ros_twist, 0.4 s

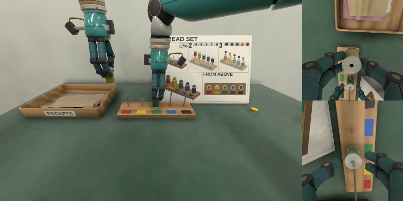R 535 2 81, 0 3 -100, -100 -5 -1, 44, tips 0 -31 146, 12 30 147, -12 30 147. L 528 165 163, 0 -1 -100, 100 4 0, 22, tips 0 20 145, 12 -20 147, -12 -19 146. Base. Head 3 32. Camera 198 5 257, 85 5 -53, 5 -100 0

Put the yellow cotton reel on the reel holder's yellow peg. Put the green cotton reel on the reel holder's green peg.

right_twist: {linear: {x: -0.008, y: -0.019, z: 0.088}, angular: {x: 0.00, y: 0.00, z: 0.00}}
right_gripper: {position: 0.044}
right_thumb: {thumb_x: 0.000, thumb_y: 0.000, thumb_z: 0.000}
right_index: {index_x: 0.000, index_y: 0.000, index_z: 0.000}
right_middle: {middle_x: 0.000, middle_y: 0.000, middle_z: 0.000}
left_twist: {linear: {x: 0.000, y: 0.000, z: 0.000}, angular: {x: 0.00, y: 0.00, z: 0.00}}
left_gripper: {position: 0.008}
left_thumb: {thumb_x: 0.000, thumb_y: 0.000, thumb_z: 0.000}
left_index: {index_x: 0.000, index_y: 0.000, index_z: 0.000}
left_middle: {middle_x: 0.000, middle_y: 0.000, middle_z: 0.000}
cmd_vel: {linear: {x: 0.000, y: 0.000}, angular: {z: 0.000}}
head: {pan: 0.00, tilt: 0.00}
